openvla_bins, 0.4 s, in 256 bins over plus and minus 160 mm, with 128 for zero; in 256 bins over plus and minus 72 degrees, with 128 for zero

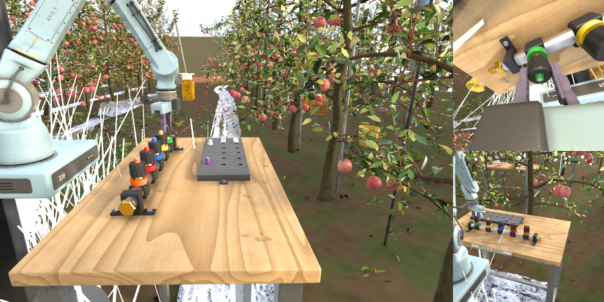R -196 -83 965, -1 95 30, -22 29 -93, 32. Camera 1155, 0 -95 -30

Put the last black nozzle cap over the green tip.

135 130 122 129 211 153 81
